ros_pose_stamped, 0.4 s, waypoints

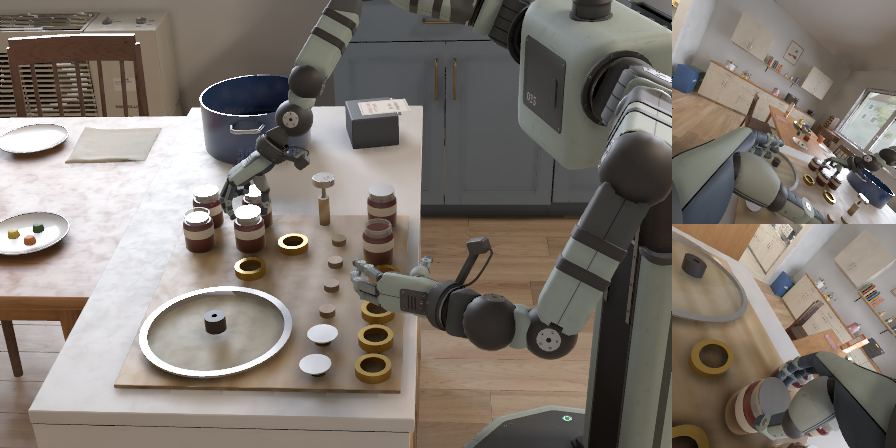R 602 -260 888, 6 2 -100, 100 -4 6, 47, tips 13 8 105, 20 67 105, 5 67 106, -8 34 53. L 483 266 1052, -16 -98 -14, -99 17 -1, 81, tips 13 10 103, 18 -89 104, 3 -89 105, -11 -90 102. Base. Camera 847 1395 1792, -21 -84 -49, -96 27 -5
right_pose: {position: {x: 0.6021, y: -0.2601, z: 0.8881}, orientation: {x: 0.719, y: 0.694, z: 0.030, w: 0.013}}
right_gripper: {position: 0.0471}
right_thumb: {thumb_x: 0.0126, thumb_y: 0.0077, thumb_z: 0.1048}
right_index: {index_x: 0.0198, index_y: 0.0674, index_z: 0.1055}
right_middle: {middle_x: 0.0049, middle_y: 0.0673, middle_z: 0.1058}
right_ring: {ring_x: -0.0083, ring_y: 0.0338, ring_z: 0.0532}
left_pose: {position: {x: 0.4827, y: 0.2664, z: 1.0521}, orientation: {x: 0.486, y: -0.578, z: 0.424, w: 0.499}}
left_gripper: {position: 0.0806}
left_thumb: {thumb_x: 0.0126, thumb_y: 0.0103, thumb_z: 0.1033}
left_index: {index_x: 0.0177, index_y: -0.0890, index_z: 0.1043}
left_middle: {middle_x: 0.0034, middle_y: -0.0895, middle_z: 0.1053}
left_ring: {ring_x: -0.0106, ring_y: -0.0901, ring_z: 0.1021}
base: {forward: 0.0000, left: 0.0000, turn_left: 0.000}

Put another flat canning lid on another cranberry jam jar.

right_pose: {position: {x: 0.6025, y: -0.2601, z: 0.8875}, orientation: {x: 0.719, y: 0.694, z: 0.030, w: 0.013}}
right_gripper: {position: 0.0514}
right_thumb: {thumb_x: 0.0131, thumb_y: 0.0049, thumb_z: 0.1048}
right_index: {index_x: 0.0198, index_y: 0.0694, index_z: 0.1055}
right_middle: {middle_x: 0.0049, middle_y: 0.0694, middle_z: 0.1059}
right_ring: {ring_x: -0.0083, ring_y: 0.0338, ring_z: 0.0531}
left_pose: {position: {x: 0.4829, y: 0.2662, z: 1.0521}, orientation: {x: 0.486, y: -0.578, z: 0.424, w: 0.499}}
